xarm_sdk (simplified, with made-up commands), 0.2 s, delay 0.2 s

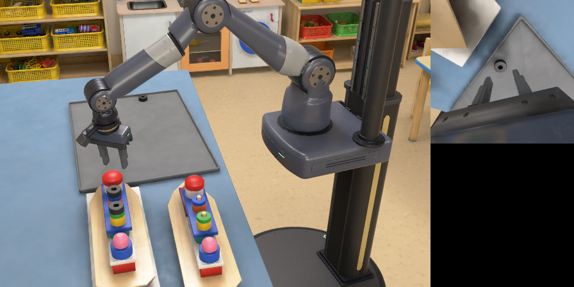R 626 -35 65, -10 -14 -99, 78 -63 1, 46. Base. Camera 794 1232 865, -29 -81 -51, -94 34 0
arm.set_servo_cartesian([626.2, -34.6, 64.6, 179.6, 9.9, 51.2])
arm.set_gripper_position(354)
base.move(0.0, 0.0, 0.0)

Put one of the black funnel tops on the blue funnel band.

arm.set_servo_cartesian([627.1, -32.7, 57.1, 179.6, 9.8, 51.2])
base.move(-0.1, 0.1, 0.0)
